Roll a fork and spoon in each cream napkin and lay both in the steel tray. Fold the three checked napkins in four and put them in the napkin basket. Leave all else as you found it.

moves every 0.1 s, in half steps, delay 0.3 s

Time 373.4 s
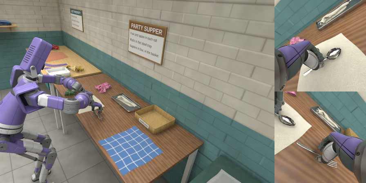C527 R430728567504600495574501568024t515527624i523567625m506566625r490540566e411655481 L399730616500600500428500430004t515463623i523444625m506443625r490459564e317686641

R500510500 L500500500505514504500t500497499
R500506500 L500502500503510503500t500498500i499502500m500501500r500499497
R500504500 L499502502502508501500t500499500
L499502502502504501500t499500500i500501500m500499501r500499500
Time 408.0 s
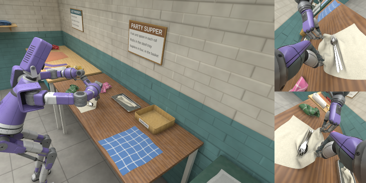C527 R418715609509599507455498589000t515541625i523551626m504545625r488547622e415662513 L395715637509599509415503552000t511460624i521451625m504449626r487453622e298678652

R474508478500504497500 L474514478501500498500
R474512478501504498500e502490473 L472518480
R475514480501502498500 L476518483e475502505
R477514481501502498500 L477520484
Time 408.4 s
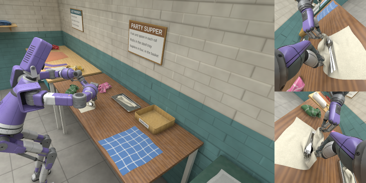C527 R412716605512599507458498591000t515541625i523551626m504545625r488547622e415661507 L389717633510599509415504552000t511460624i521451625m504449626r487453622e293679653

R478518482501502498500 L480520486
R478522482 L479526485
R481520485 L483524486
R486520486501502498500 L486524489
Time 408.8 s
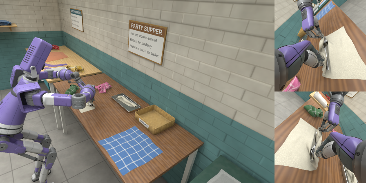C527 R407720601514599509460498591000t515541625i523551626m504545625r488547622e415660503 L384721629510599509415504552000t511460624i521451625m504449626r487453622e288680654

R488516490 L491518492
R491512492 L494512495
L497506497
hold
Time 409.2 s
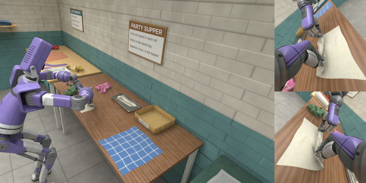C527 R404724598515599509460497592000t515541625i523551626m504545625r488547622e415662500 L381726627510599509415504552000t511460624i521451625m504449626r487453622e285683654

R500500500498500499500
hold
hold
R501502498t502524490i496487494 L499502502
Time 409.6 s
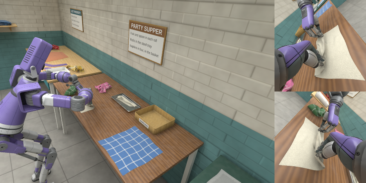C527 R404724597515598509460498592000t515541625i523551626m504545625r488547622e415662500 L381727627510599509415504552000t511460624i521451625m504449626r487453622e285683654

R503502497t501514494i497495497m500503499r499507501 L495502503501502498500t505496498i500500499m500498499r499493501
R504504495500498500500t501494498i499513501m500515501r499516501 L495504503t504510500i501486501m500485500r499482501
R502502494t502480500i500519500m499524502r499527502 L495502503500504500500t504520500i500476500m500480500r499475500
R502502494500498500500t501475501i500518500m499523502r501517499 L495502503t502521500i500479500m500485499r500481499
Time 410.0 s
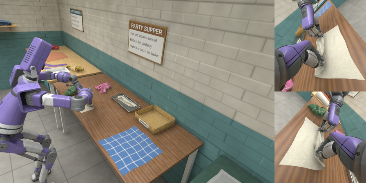C527 R404725597515598508460498592000t514542624i521552626m504545624r488549622e415662500 L380727627510599510415504553000t511460624i521451625m504449626r487452622e284683654

R502502494500498500500t500483501i500513499m500514500 L495502503t501513500i499487500m500489500r501489499
R503504497500498500500i500506499m501507499r501504498 L496504502500502500500t500505500i500495500
R503504497500498500500t500499500 L495504503500504500500t500501500
R504502495500498500500m500501500 L495502503m500499500
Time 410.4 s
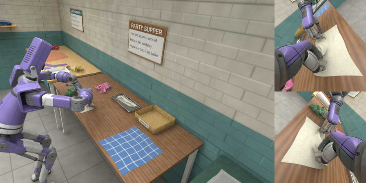C527 R404725596515598509459498591037t515520625i521572626m503572626r488571622e415662498 L379727628511599509416504554037t515480624i521427625m504429625r487427622e283683654

R502502494500498500500 L495502503500502500500
R502502494500498500500 L496502502502504501500
R502504494500498500500 L495504503
R504504495500498500500 L496502502500502500500
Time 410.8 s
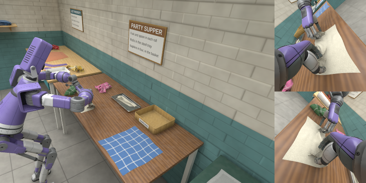C527 R405726595515598509458498591040t515519625i521575625m504574625r488575621e415663498 L378728628511599509417504556040t515481624i521425625m504425625r487425622e282683654

R503504497500498500500 L496502502500502500500
L496502502
R501500498
L500500500
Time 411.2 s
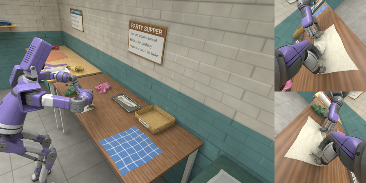C527 R405726594515598509456498590040t515519625i521575625m504574625r488575621e415663497 L377728629511599510418503558040t515481624i521425625m504425625r487425622e281683654

hold
hold
hold
R498488499500498500500 L499488502500504500500
R497476497499496502500 L497476500498506499500
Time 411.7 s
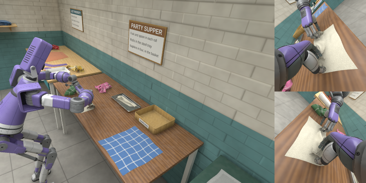C527 R406727594515598509456498590040t515519625i521575625m504574625r488575621e415663497 L377729629511599510418503558040t515481624i521425625m504425625r487425622e281683654

R495466496499494502500 L494466498497506500500
R491466492497492503500 L491466495499508502500
R483476486499490504500 L482474490499514502500
R474488481499486504500 L473484483497520503500
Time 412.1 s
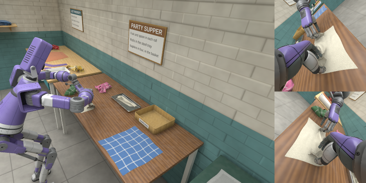C527 R405722593514599509454498589040t515519625i521575625m504574625r488575621e415662496 L376724629511599508420504560040t515481624i521425625m504425625r487425622e281681654

R463498472497482503500e497498487 L462490477499524504500
R457500470497480503500e497494487 L456494472500524503500
R457504470497480503500 L459502471500522503500
R465510474497482503500 L465510474499520502500
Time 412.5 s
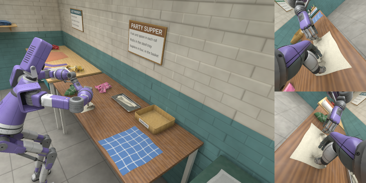C527 R400719589511599509445498584040t515519625i521575625m504574625r488575621e414661493 L371720625510599506429503570040t515481624i521425625m504425625r487425622e279679655

R472520477497486503500 L472516480499518502500
R478528482497488503500 L476522483499516502500
R485528487499490502500 L485524487500512500500
R491520492499492502500 L491518492500508500500
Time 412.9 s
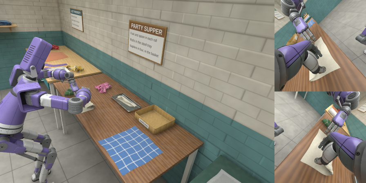C527 R392721584508599509435498576040t515519625i521575625m504574625r488575621e414662491 L363722620510599505440502580040t515481624i521425625m504425625r487425622e275680655

R495510496 L495510496
hold
hold
hold
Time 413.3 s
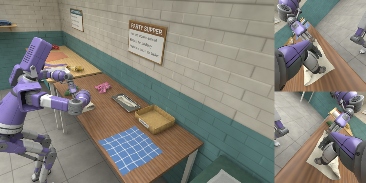C527 R389725582506599508431498572040t515519625i521575625m504574625r488575621e414664490 L361725618510599504446502584040t515481624i521425625m504425625r487425622e274681654

R499502502500504500500 L500502500500496500500
R497506500502510501500 L498504499499490502500
R497508497502514501500 L498508499500486503500
R500510497499518502500 L500510497500482503500
R498514499499520502500 L500512497499480502500
